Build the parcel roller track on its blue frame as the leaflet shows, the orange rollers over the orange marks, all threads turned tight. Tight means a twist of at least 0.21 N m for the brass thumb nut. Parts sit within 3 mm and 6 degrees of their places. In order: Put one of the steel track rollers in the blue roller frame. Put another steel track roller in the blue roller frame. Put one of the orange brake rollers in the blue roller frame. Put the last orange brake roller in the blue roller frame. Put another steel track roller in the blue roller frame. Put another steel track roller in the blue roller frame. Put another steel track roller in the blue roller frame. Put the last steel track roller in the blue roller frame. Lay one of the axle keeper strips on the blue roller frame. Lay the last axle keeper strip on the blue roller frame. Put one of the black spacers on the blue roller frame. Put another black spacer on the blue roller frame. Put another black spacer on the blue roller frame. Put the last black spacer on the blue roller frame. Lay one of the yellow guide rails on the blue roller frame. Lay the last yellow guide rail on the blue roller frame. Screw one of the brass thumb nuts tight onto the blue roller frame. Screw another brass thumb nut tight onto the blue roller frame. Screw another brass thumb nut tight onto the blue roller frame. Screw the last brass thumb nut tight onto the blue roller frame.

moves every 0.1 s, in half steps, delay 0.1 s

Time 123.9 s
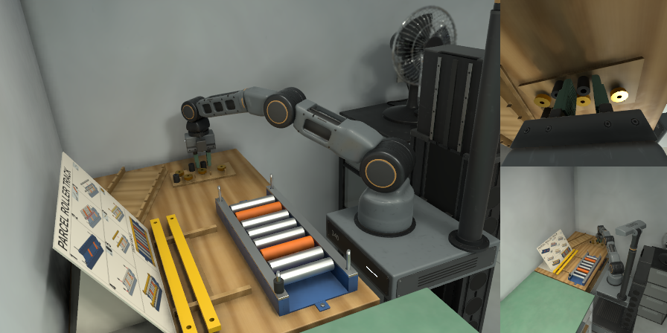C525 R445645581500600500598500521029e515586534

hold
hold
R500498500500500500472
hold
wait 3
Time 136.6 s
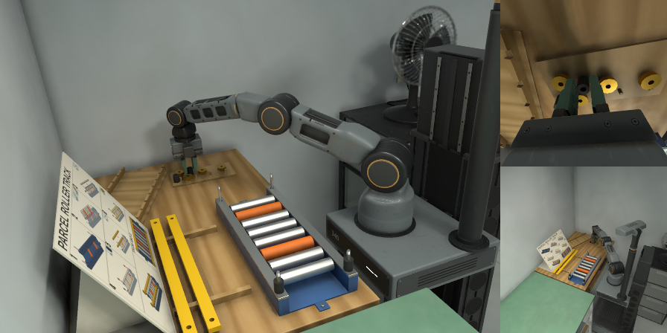C525 R435644571498600507596500529020e510588528

hold
hold
R500496500
R500478500
R500454497
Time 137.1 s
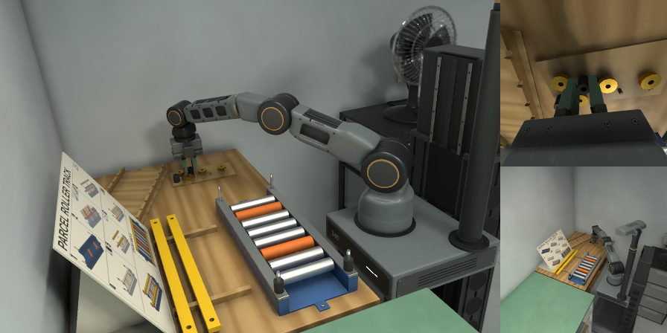C525 R435643571498600507596500529019e510588528

R506430486
R514418468
R527424441
R538438418
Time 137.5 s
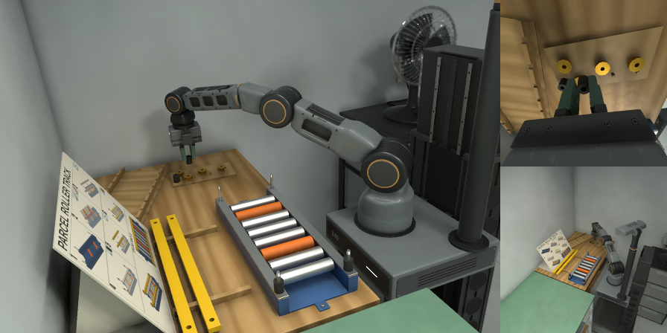C525 R436630568498600507596500529019e513581526

R545456402
R548472397
R548486394499502501500
R550494392
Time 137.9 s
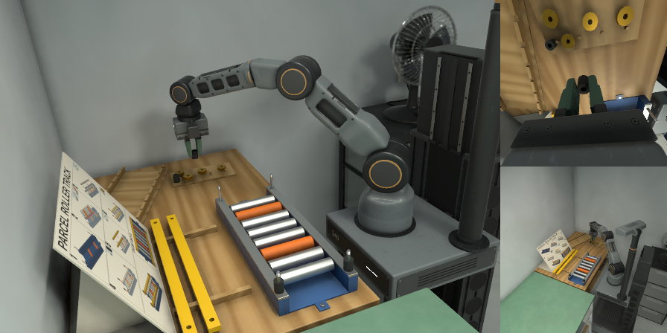C525 R446620548498600507596500529019e525559514

R550500392
R548502394
R547504395
R547506401
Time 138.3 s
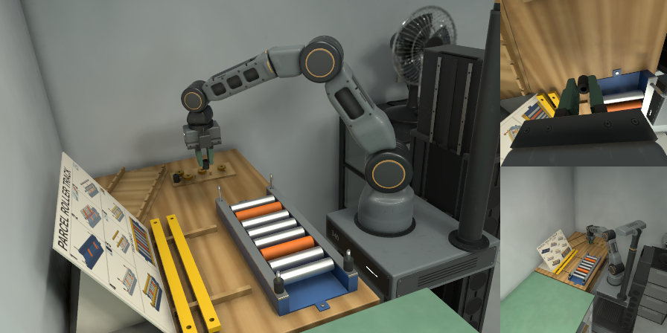C525 R457619524497600507596501529019e537548503

R538512418
R526516440
R514512468
hold
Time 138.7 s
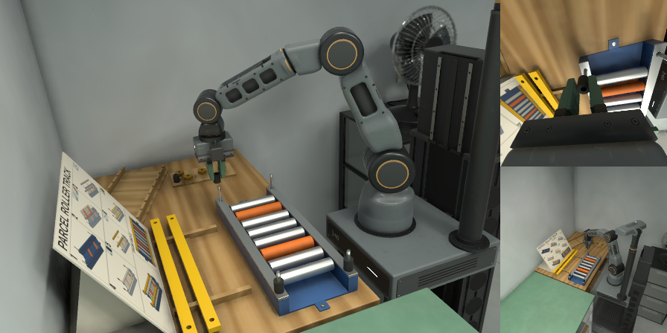C525 R465622507497600506596501529019e545543496

hold
hold
hold
R500502500
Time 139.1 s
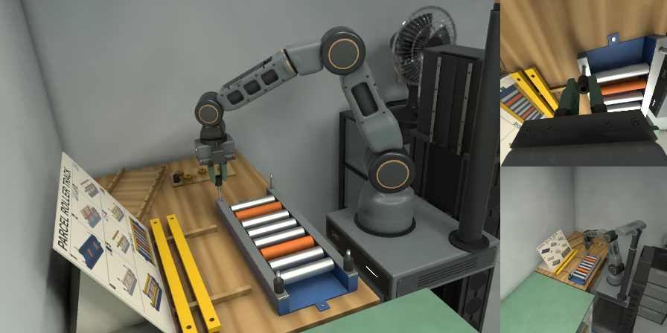C525 R466622505497600506596501528019e546543496

R499506501
R499512501
R500516500
R501516499
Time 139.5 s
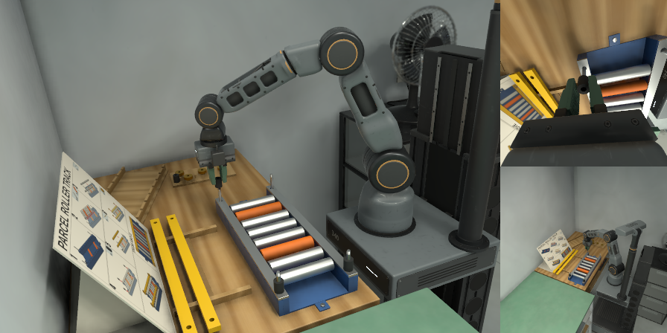C525 R466624506497600506596501528019e545543496

R500516500
R500510500
R500504500
hold
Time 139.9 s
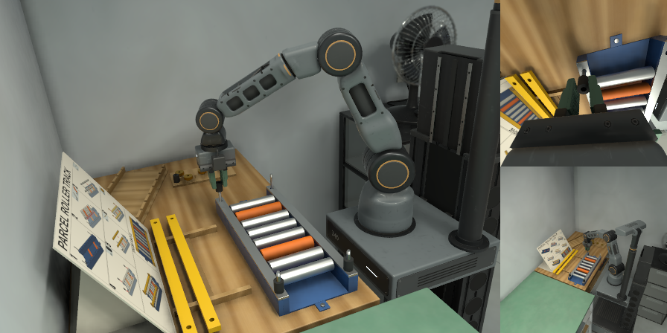C525 R466627505497600506596501528019e544544496

hold
R500512500
R500522500
R500530500
R500530500
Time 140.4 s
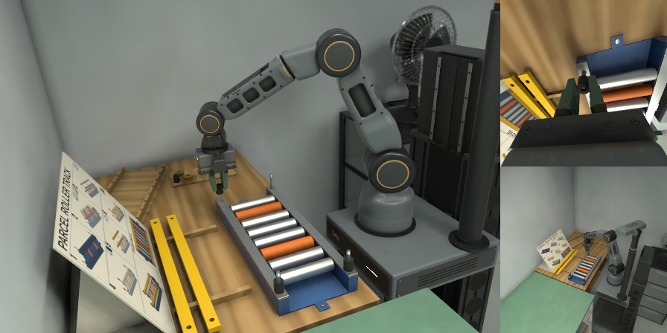C525 R466629505497600506596501528019e543544496

R500524500
R500516500
R500508500
hold
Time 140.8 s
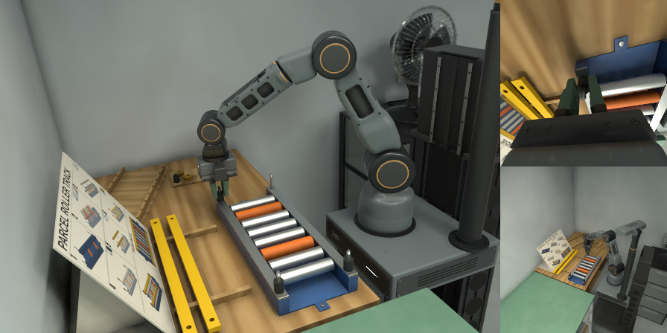C525 R466635505497600506596501528019e541545497

hold
R500502500500500500510
R500502500500500500509
hold
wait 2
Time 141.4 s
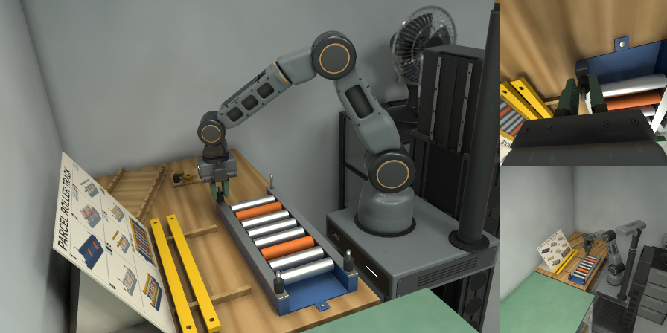C525 R466635505497600506596501528025e541545497

hold
R500486500
R500462500
R491438511499510501500
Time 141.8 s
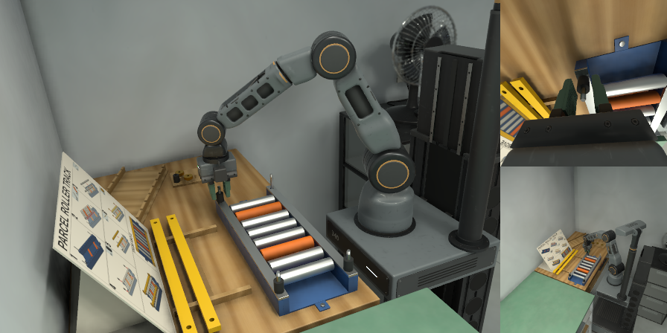C525 R466634505497600506596501528028e541545497

R478422529497526503500
R459430553496548504500
R443452576496570507500
R431476593494582508500
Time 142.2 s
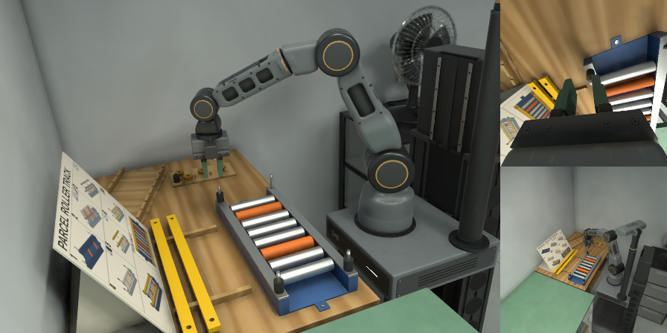C525 R461619511496600505600503509028e542545498

R429488597491586508500
R429498594490586510500
R429506594491586508500
R429516594490586507500
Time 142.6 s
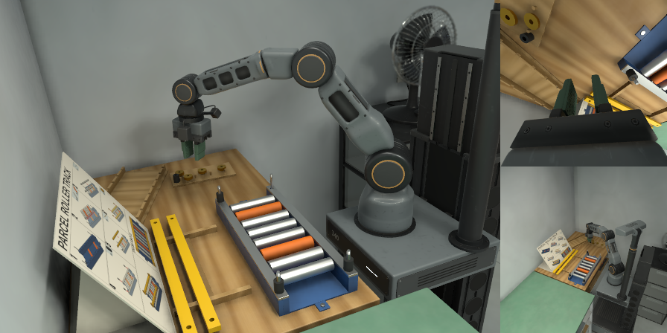C525 R446615532492600502585507448028e530553507

R429530594487586507500
R434552587489580505500
R444578575491566505500
R460588551493546504500
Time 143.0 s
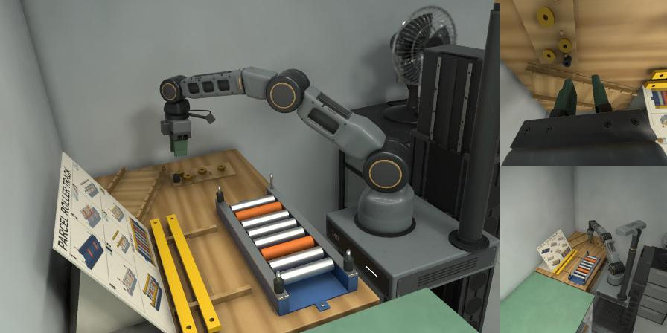C525 R431621552488599499537503407028e514573520

R478582526497526503500
R491558508499510501500
R497526500
hold
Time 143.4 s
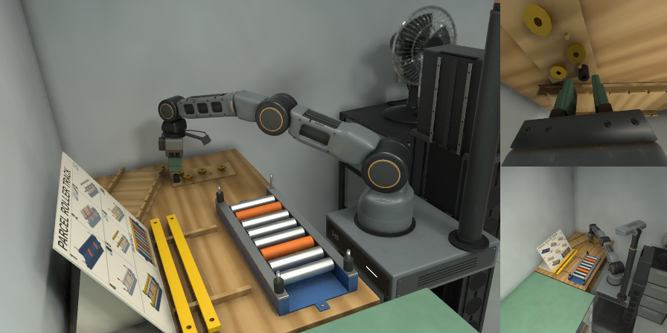C525 R425637559486599498515500401028e509588525

R500500500
hold
R500508500
R499522499
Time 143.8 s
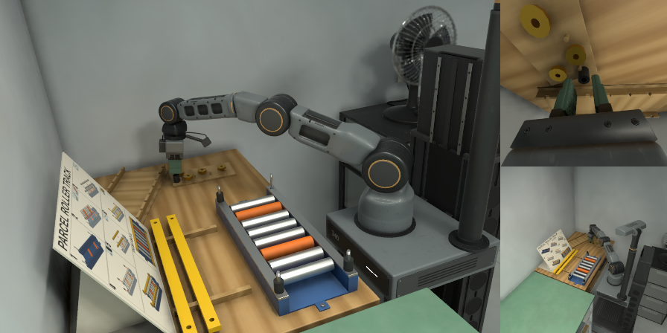C525 R425638559486599498515500401028e509588525

R500528497
R500526497
R500516500
R500508500
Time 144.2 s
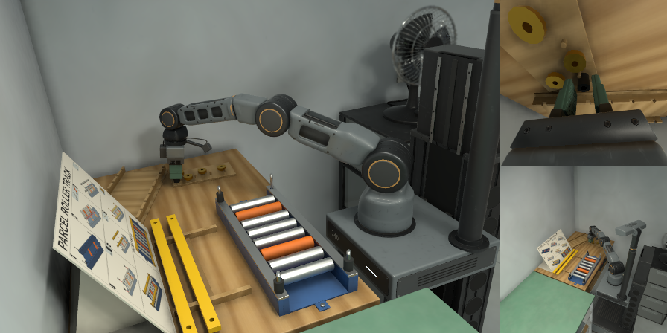C525 R425643559486599498515500401028e509588525

hold
hold
R500500500500500500472
hold
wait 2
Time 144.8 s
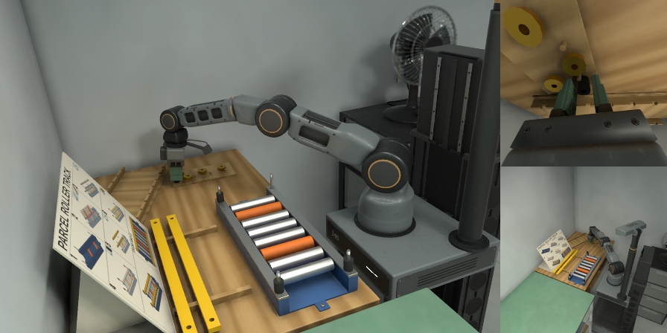C525 R425644559486599498515500401028e508588525

hold
hold
hold
hold
R500494500
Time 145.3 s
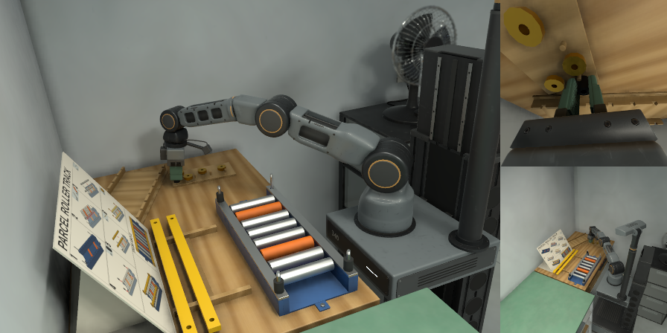C525 R425644559486599498515500401018e508588525

R500476500
R503452497
R516430491
R533416483
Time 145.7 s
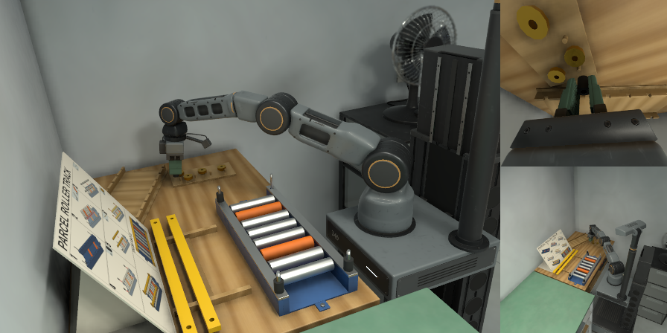C525 R426637558486599498515500401018e509587525

R556420472
R575436460
R591456450
R601470446
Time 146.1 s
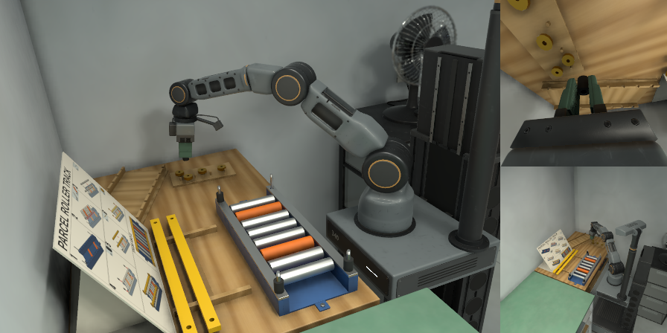C525 R439622551486599498515500401018e520566519

R605480445
R609488444
R609496444
R606498444
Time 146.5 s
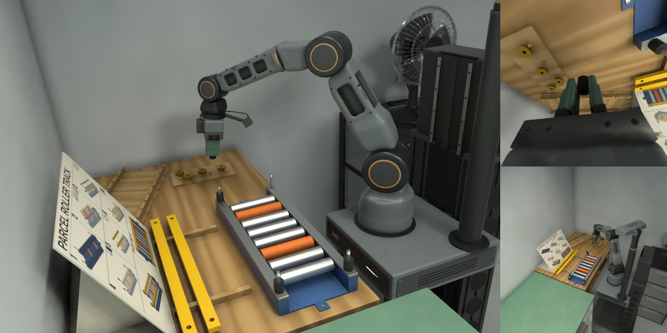C525 R462618539486599498515500401018e541547509

R606502444
R606504444
R605508445
R599510448
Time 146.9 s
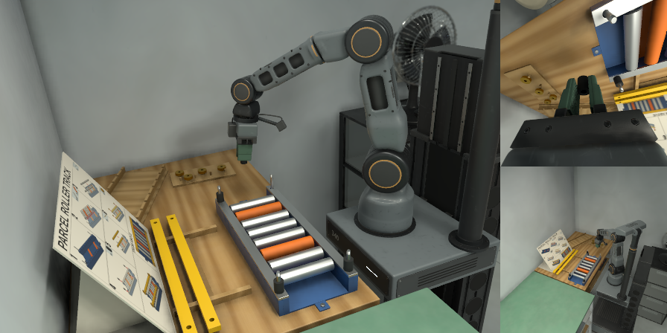C525 R486619527486599498515500401018e562539499

R580518457
R556524469
R527516485
R509504495
